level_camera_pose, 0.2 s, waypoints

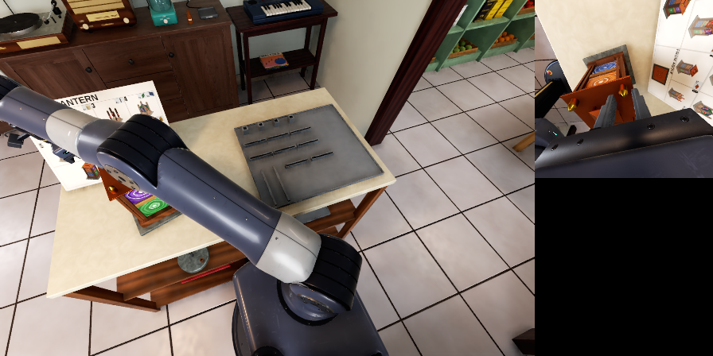R -455 511 395, 17 98 12, -56 -1 83, 30. Base. Camera 757, 0 84 55, 100 0 0
R386628349517598512444499583030 B500500500

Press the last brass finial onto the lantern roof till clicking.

R389619349516598511444500583030
